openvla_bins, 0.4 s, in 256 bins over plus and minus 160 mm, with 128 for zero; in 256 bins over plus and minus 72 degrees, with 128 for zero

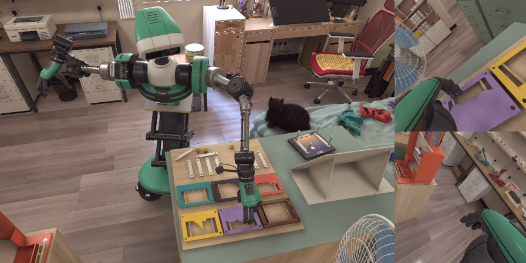R -655 -188 1147, 0 75 66, -72 46 -52, 96, tips 15 -12 123, 21 106 124, 4 106 125, -13 107 122, -28 104 102. L 182 314 975, 0 75 66, -18 -65 74, 78, tips 15 0 124, 24 -93 125, 6 -93 125, -10 -40 66, -22 -40 59. Base. Camera 925, 0 -75 -66

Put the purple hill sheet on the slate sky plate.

128 128 128 128 128 128 255 128 128 128 128 128 128 128 128 128 128 128 128 128 128 128 126 130 130 128 128 128 207 128 128 128 128 128 128 128 128 128 128 128 128 128 128 128 128 128 128
